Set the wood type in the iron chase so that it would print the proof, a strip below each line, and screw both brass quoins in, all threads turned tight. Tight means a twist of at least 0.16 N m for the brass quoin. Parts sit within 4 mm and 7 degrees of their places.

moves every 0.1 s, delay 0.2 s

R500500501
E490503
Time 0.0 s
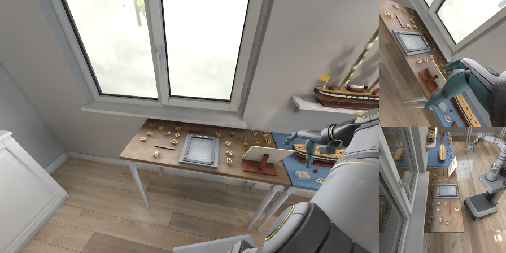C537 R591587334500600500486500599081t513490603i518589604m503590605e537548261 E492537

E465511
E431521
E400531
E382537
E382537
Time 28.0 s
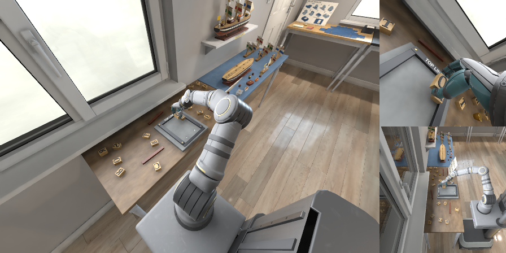C549 R483654408500600500426500567034t512516604i518562605m503562605e534572329 E452550

R501528500t501510498
R502525502
R502516503500499500500
R502510503t501509499i500495499m500497499
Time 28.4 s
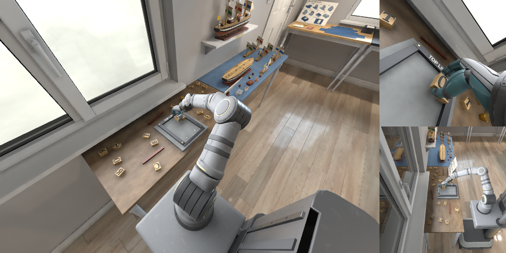C549 R483660408499600500426499567034t512516604i518562605m503562605e534575331 E452550

Rt500503500i500498500m500499500
Rt500499500i500501500m500501500
Rt500499500
Rt500499500i500502500m500502500
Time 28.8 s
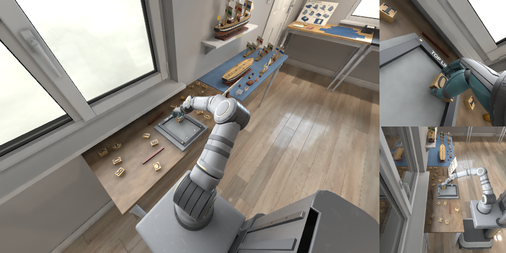C549 R484664409499600500425499567035t512515605i518562605m503562605e535578332 E452550

Rt500498500i500503500m500503500
Rt500497500m500503500
Rt500498500i500502500
hold
Ri500501500
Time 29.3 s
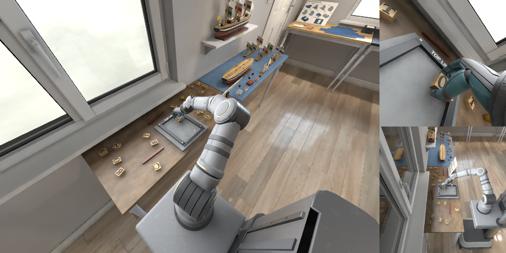C549 R484664409499600500425499567041t512512604i518566605m503566605e535578332 E452550

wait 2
R500486500
R499473500500500499500t500498500i500503500m500503500
R494470497500498499500
R485478492500495499500i500502500
R470489484500488500500
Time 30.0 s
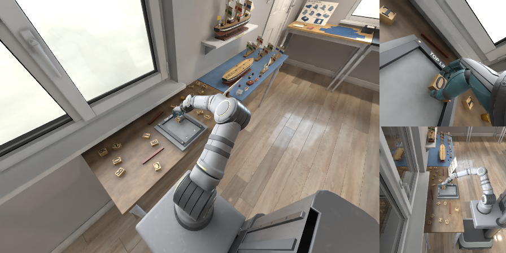C549 R484662409499600500425499567042t512511604i518567605m503567605e535576331 E452550

R455495476500482500500
R440498468500476500500
R431500462500472500500
R425500459500470500500
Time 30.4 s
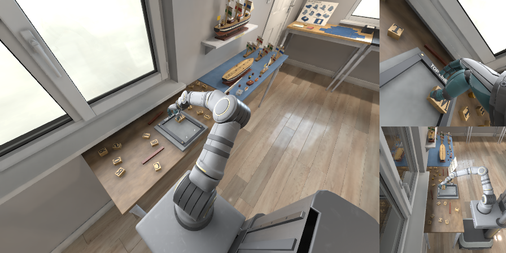C549 R476655405500600500419500558047t512510605i518569605m503569605e533573330 E452550

R423500458500469500500
R423500458499469500500
R423500458499469500500e466518521
R423500458500469500500
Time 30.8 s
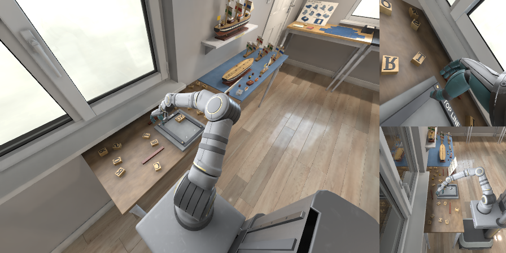C549 R453655392500600500404500529047t512510605i518569605m503569605e526575334 E452550

R423499457500469501500
R423499457500469501500
R423500457500469500500
R423501458500469500500
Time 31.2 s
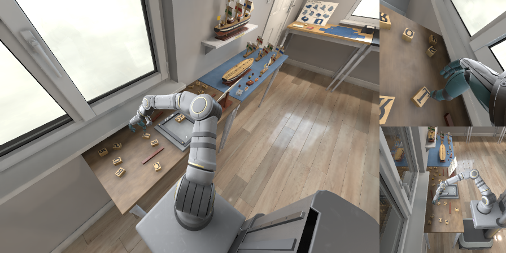C549 R427655378500600500400500494047t512510605i518569605m503569605e514581341 E452550

R424503458500469500500
R430506461500471501500
R438510465500475501500
R453510473500481501500
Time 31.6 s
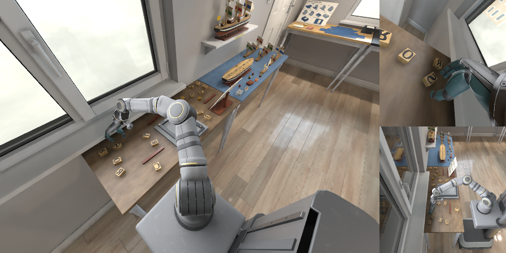C549 R402655364501600500409501459047t512510605i518569605m503569605e493590344 E452550

R468508481500487500500
R483504490
hold
hold
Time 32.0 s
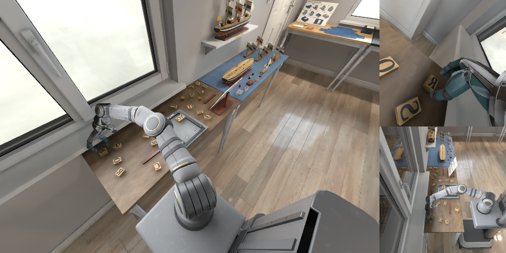C549 R385658354500600500422500438047t512510605i518569605m503569605e472600338 E452550

hold
hold
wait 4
R501499501
hold
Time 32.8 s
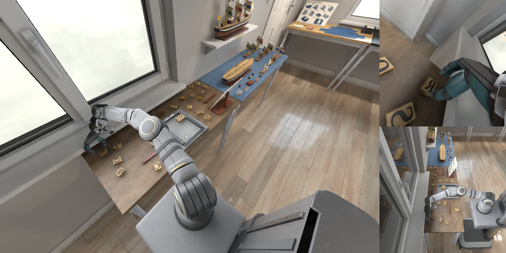C549 R383659353500600500423500436047t512510605i518569605m503569605e470602336 E452550

hold
R503501500500499500500
R505504499500498501500
R505510499
R504516499
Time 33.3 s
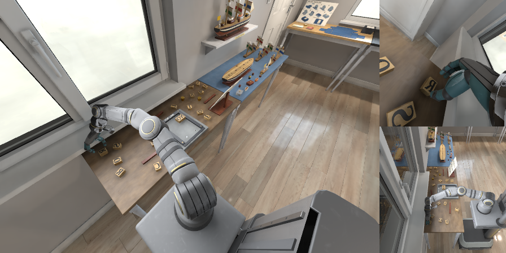C549 R383659353500600500424500436047t512510605i518569605m503569605e470602336 E452550

R502523499
R501526500
R500520500
Rt501503500i500497500m500497500
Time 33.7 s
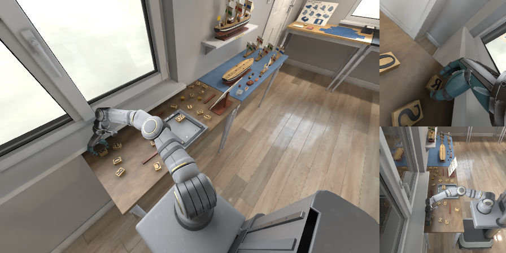C549 R384665353499600500424499435047t512510605i518569605m503569605e471603338 E452550

R500503500t501506500i500495500m500495500
Ri500495500m500495500
Rt500505500i500495500m500495500
Rt500502500i500498500m500499500
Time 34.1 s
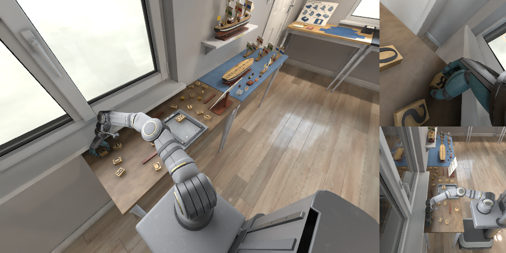C549 R384669353499600500424499435040t513513605i518566605m503566605e471606337 E452550

Rt501514497i500490498m500495499
Rt502526493i499484496m500492498
Rt502527491i499483495m501491497
Rt502525493i499483496m501491498
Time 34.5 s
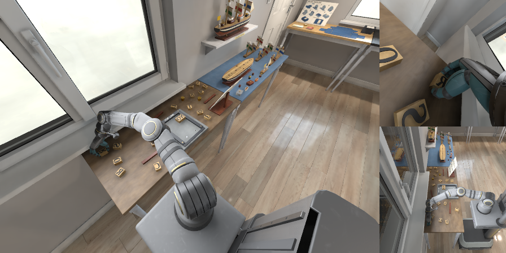C549 R384669353499600500424499435034t513517604i518562605m503563605e471606337 E452550

Rt501521495i500485497
Rt501518495i500487497m500493498
Rt501514497i500490498m500495499
R500498500t501511498i500493499m500496499
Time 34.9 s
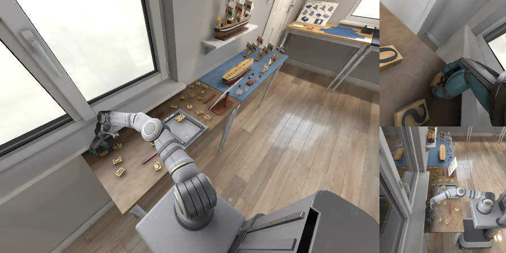C549 R384669353499600500424499435032t513517604i518562605m504563605e471606337 E452550

R500491500t500508499i500495499m500497499
R501481501t500507499i500496499
R507470504500503500500t500507499m500498499e513483506
R516464508500506500500t501508499e525476511
